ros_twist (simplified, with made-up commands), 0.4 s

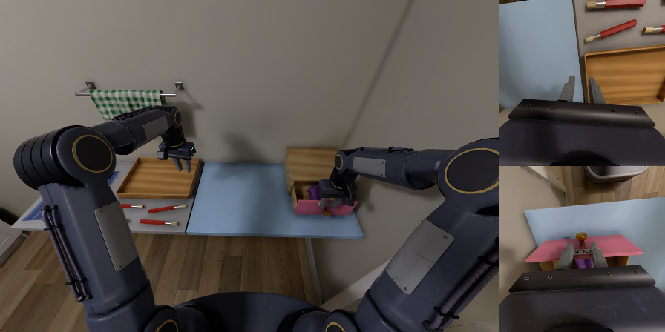R 454 -280 880, -1 0 -100, 0 100 0, 33. L 557 267 952, 0 -1 -100, 18 98 -1, 26. Base. Camera 54 2 1482, 70 2 -71, 3 -100 0

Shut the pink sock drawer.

right_twist: {linear: {x: 0.128, y: 0.001, z: 0.001}, angular: {x: 0.00, y: -0.01, z: 0.00}}
right_gripper: {position: 0.033}
left_twist: {linear: {x: 0.000, y: 0.000, z: 0.000}, angular: {x: 0.00, y: 0.00, z: 0.00}}
left_gripper: {position: 0.026}
cmd_vel: {linear: {x: 0.000, y: 0.000}, angular: {z: 0.000}}
